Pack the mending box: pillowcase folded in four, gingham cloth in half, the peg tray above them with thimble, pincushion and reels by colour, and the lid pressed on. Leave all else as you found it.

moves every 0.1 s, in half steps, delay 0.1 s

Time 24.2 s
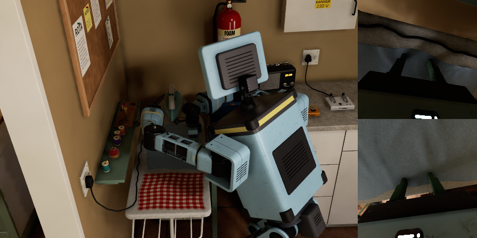C532 R507804674503600500503500600055e570748715 L447805676482598500502500600056e463739600

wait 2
R500506500499500498490 L500506500502500499490
R498506501499500498490 L500506500502500499490
R498506501500498500490 L500506500500500500490
R500506500500498500490 L501506502500500500490
R500506500499500498490 L501506502500500500490
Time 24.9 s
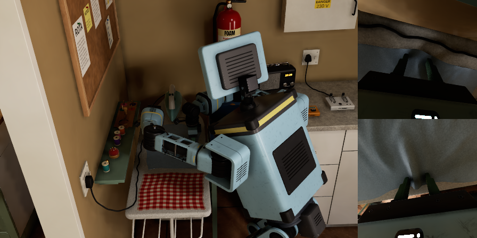C532 R507804674503600500502500600039e570748715 L447805675483598500502500600043e463739599

R500506500499500498490 L501506502500500500490
R500506500500500500490 L501506502500500500490
R500506500500500500490 L500506500502500499490
R500506500499500498490 L500506500502500499490
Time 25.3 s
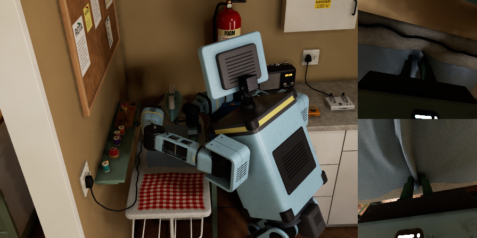C532 R507804674503600500502500600020e570748715 L447805675482598500502500600024e463739600

R500506500499500498492 L498506501500500500491
R500506500500500500494 L499506503500500500493
hold
L500506500500500500495
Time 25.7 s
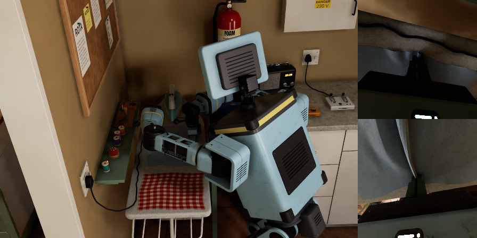C532 R507804674503600500502500600003e570748715 L447805675482598501502500600007e463739599

hold
hold
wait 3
R501502502 L499502498
R502484499 L498484496
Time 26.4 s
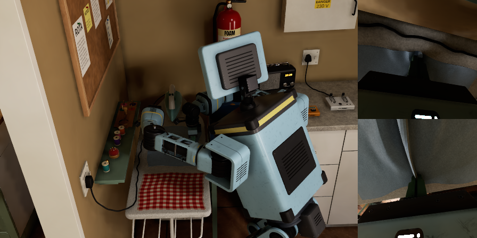C532 R507804674503600500502500600003e570748715 L447805676482598501502499600002e463739599

R502462495 L500462494
R501446482498500501500 L500444480496500502500
R503440466494500502500 L503440464494500502500
R503436451493500505500 L503436449493498505500
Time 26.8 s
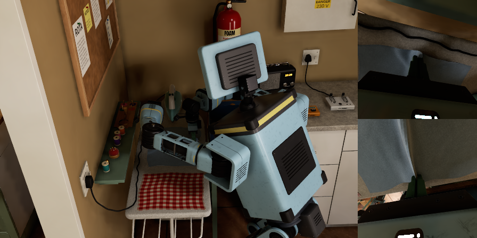C532 R507796672503600499502501600002e570745715 L447796673482598499502501600002e462735597

R504434442492500508500e491468493 L503436440490498506500
R504434438490498508500e487468490 L505434435490500506500
R504432436490498506500e483468485 L505432433490500506500
R505436433490500506500 L501436430490498506500
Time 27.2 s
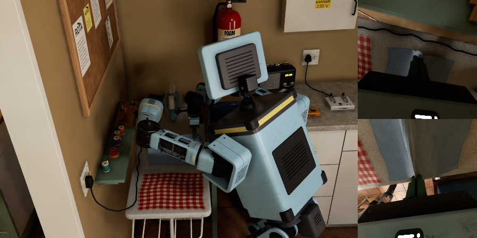C532 R508782659497600493501507600002e568739713 L448782660477597494502507600002e458726588

R502436432490500506500 L501436428490500508500
R501442430492500506500 L502442426490500506500
R500442426492502506500 L500440426490500506500
R501442424490502506500 L499442425490500506500e501456445
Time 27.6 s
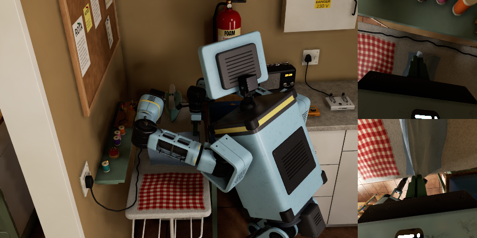C532 R508768644492599486501514599002e563733709 L449769645472595487501514599002e456718577

R499442425490500506500 L498442423490500506500e509444442
R500444426492500508500 L498442423490500506500
R499448431492502506500 L499446429490502506500
R499468457 L499468455
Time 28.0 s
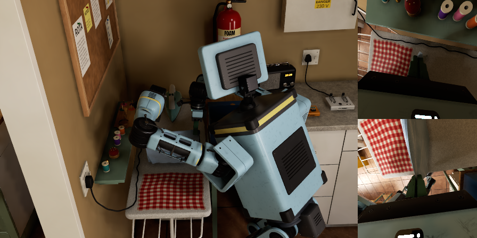C532 R508757630488597481501520598002e557726701 L449757630467593482501519598002e457709564

R499488487496500502500 L498488486496500502500
R501500502 L498500501
hold
hold
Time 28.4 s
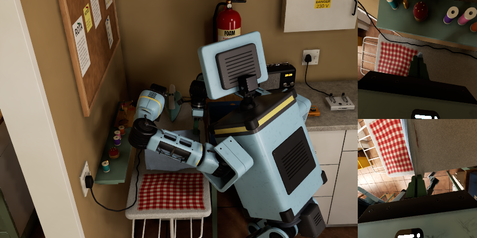C532 R508753624486596478501523597002e555724698 L449753625466592479501523597002e457707560

R499500498
hold
hold
hold
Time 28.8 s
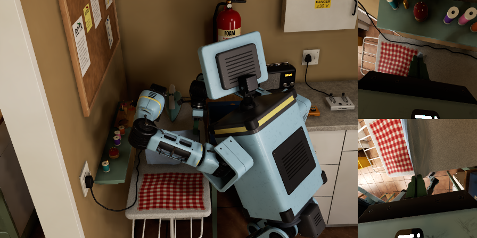C532 R508753624486596478501523597002e555724698 L449753625466592479501523597002e457707560

hold
hold
hold
hold
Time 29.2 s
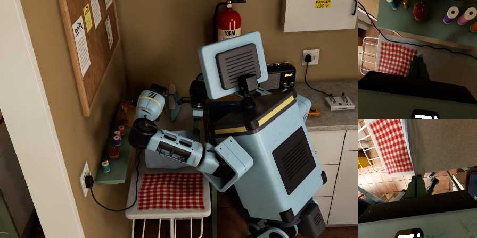C532 R508753624486596478501523597002e555724698 L449753625466592479501523597002e457707560

hold
hold
hold
hold
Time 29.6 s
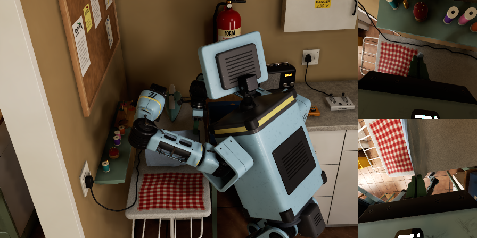C532 R508753624486596478501523597002e555724698 L449753625466592479501523597002e457707560

R500522520504500500500 L500524520504500500500
R500546541511500500500 L500548541511500500500
R500560558517500495500e516514522 L500560558516500498500
R501562565520500492500e513508516 L501562565521500493500
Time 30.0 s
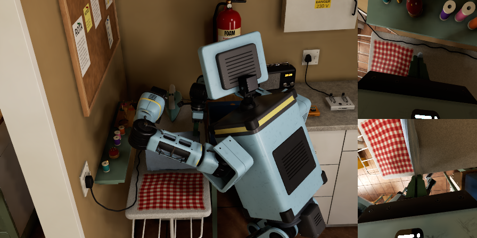C532 R508759630487598483501517598002e556726700 L449760630466593484501518598002e456709562

R503562564524500490500 L501564565523500493500
R502564566523500488500 L502564566525500492500
R502564566523500488500 L502564568525500492500
R500562567523502488500 L501562569525502492500
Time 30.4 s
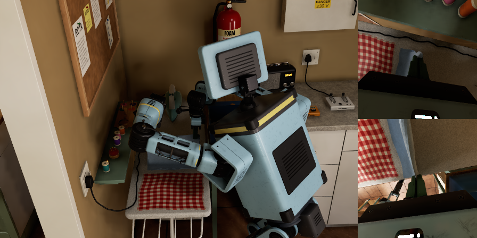C532 R508773644495600499502501600002e558729704 L449773644471596499501501600002e454717568

R500562567523502488500 L501564569525502492500e496534521
R502562566524500490500 L502564568525500492500
R502560566524500490500 L502560568525500492500
R501558565521500489500 L502558566523500493500
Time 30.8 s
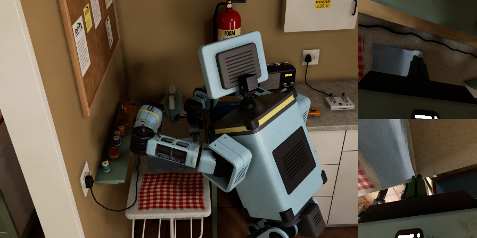C532 R509787659503599517501483599002e559732705 L449787659477596516501484599002e453725574

R501552560516500491500 L500552563517502495500
R501546554511502495500 L500548556513502495500
R501542554509502496500 L501544556511502495500
R501538549509500496533 L501540549509500496534
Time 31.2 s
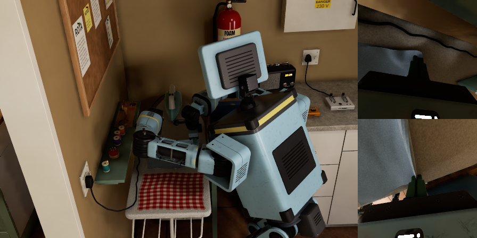C532 R509798672509596528501472596002e561737707 L449799672482595527500473596002e454734580

R499524529 L501522530506500498500
hold
R500500500 L500498500
hold
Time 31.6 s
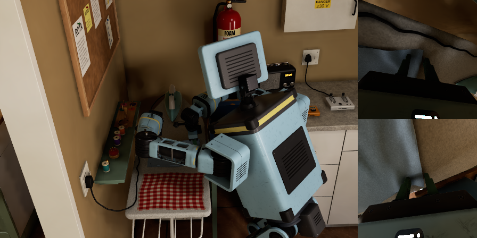C532 R509802677510595531501469595035e562739708 L449803677483594530500470595036e456738585

hold
R500494500 L500496500
R498466496e496472495 L500468496
R497438493 L504440490
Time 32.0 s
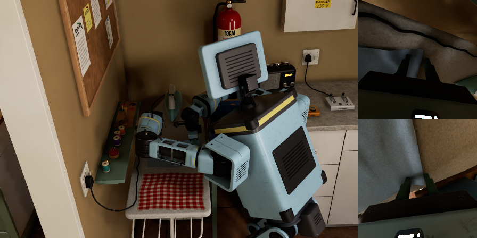C532 R509801677510595531501469595035e562739708 L449802677483594530500470595036e456738585

R495432493498496501500 L508434482499496498500
R492446497496488500500 L507446475497488497500
R490462502491478499500 L509460468492480492500
R490476502488472498500 L508472462491474489500
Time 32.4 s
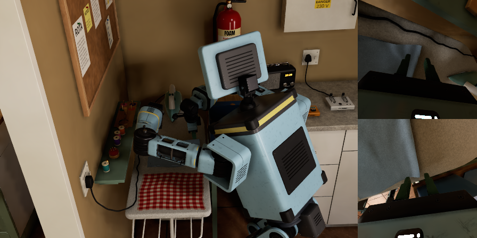C532 R507788676508595529495471596035e562731708 L451789673483594528494471595036e455732582

R490482502487468499500 L510480457491470489500e498476486
R489482500487468499500 L511480454491468489500
R490482502487468499500 L511480454490468487500
R490482502487468499500 L509480455488470488500
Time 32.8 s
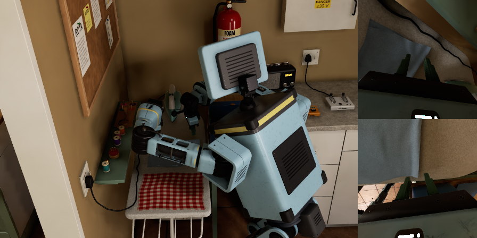C532 R505783676503598521472481594035e565730710 L453784664486597518470478593036e454727578

R490482502486468497500 L511480454489470489500
R488484503486468497500 L511482454491470489500
R486484504487468499500 L514482455490470487500
R486484502487468499500 L517482458488468488500
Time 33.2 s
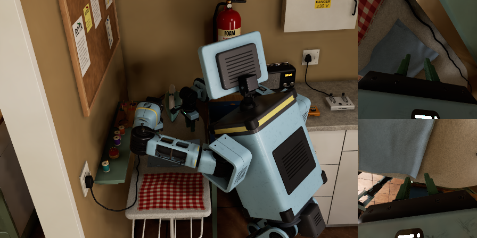C532 R503780677501599510449491586035e567731712 L455780654492599508448489585036e453724573

R484486502487468499500 L521484461488468488500
R482488503487468499503 L523486462491470489503
R481490506491466499500e493494494 L522488465495468493500
R477490507497466499504e489490489 L522490469499466498503
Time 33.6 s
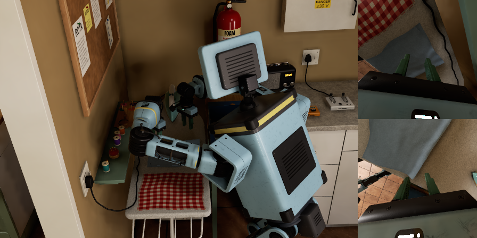C532 R499777678500600500430500571038e567732712 L460776645500600501429499571039e453722569

R475490508500466500500 L523492473499466498500
R473492509500466500503 L526494474499466498503
R472492510501466502500 L528494478500466500500
R470494510501464502503 L529496477500466500504
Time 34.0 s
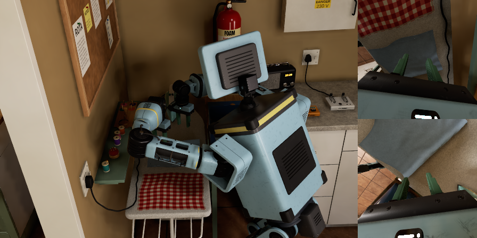C532 R494775679500600500414500551046e564731709 L465774640500600500413500550046e453721564

R467494509500464500500 L532496478500466500500e503486486
R467496509500464500504 L532496478500464500503e504484490
R467496509500464500500 L532496478500464500500e504486488
R468496511501466502503 L530496479500466500503
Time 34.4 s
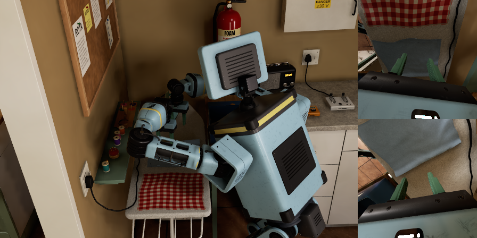C532 R487774681500600499403500526053e559731705 L472774635500600500403500526053e453718561

R467496509501466502500 L532498478499466498500
R469496509500468500500 L528496480499468498500
R481498506500480500500 L519498488500480500500
hold
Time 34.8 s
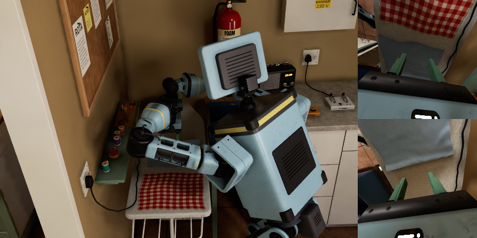C532 R480773683500600499400500502056e555731700 L479773630500600500400500502056e453716558

hold
hold
R504528483 L503520503513502499500
R510556466e503522507 L506538504528502499500
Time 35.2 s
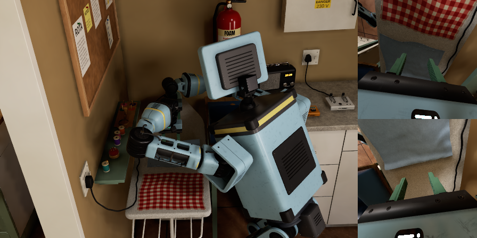C532 R480773683500600500400500501056e554731699 L479773631500600501400500501056e453716558

R510568466502502499500 L508546503534502499500
R507562475 L509546505532502500500
R505564485 L509558505523502499500
R502558495 L503566503513500499500
